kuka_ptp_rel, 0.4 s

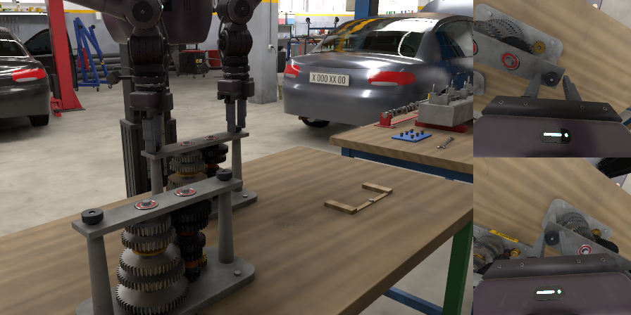R joints 88 46 -107 113 -73 -8 111, 405 -179 192, 0 0 -100, -70 71 0, 27. L joints 110 15 -132 119 -49 1 -143, 353 67 195, 0 0 -100, -50 87 0, 44. Torso joints 854. Base. Camera 1292 -513 439, -82 50 -29, 53 85 -1

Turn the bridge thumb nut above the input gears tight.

R: PTP_REL {A1 -1.12, A2 0.23, A3 1.40, A4 -0.06, A5 -0.81, A6 -0.49, A7 10.55}
R: GRIP(0.0)
L: PTP_REL {A1 8.60, A2 8.21, A3 1.46, A4 8.25, A5 -3.14, A6 4.37, A7 -0.68}
